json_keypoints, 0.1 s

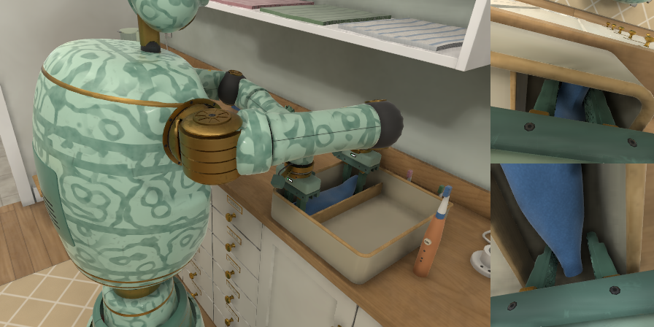R 595 -155 20, 0 0 -100, -2 100 0, 36. L 366 -159 20, -1 0 -100, -1 100 0, 29. Base. Camera -200 -707 600, 52 70 -49, 81 -58 3
{"right": {"points": [595.5, -155.3, 139.7, 595.8, -182.9, 19.6, 594.9, -126.7, 19.8]}, "left": {"points": [366.7, -158.4, 140.1, 365.8, -134.5, 20.0, 366.4, -183.3, 20.2]}, "base": [0.0, 0.0, 0.000]}

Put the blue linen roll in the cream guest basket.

{"right": {"points": [595.8, -156.4, 142.3, 596.0, -188.2, 22.2, 595.0, -123.9, 22.4]}, "left": {"points": [366.8, -159.6, 143.1, 365.7, -129.4, 23.0, 366.6, -190.7, 23.2]}, "base": [0.0, -0.1, 0.000]}
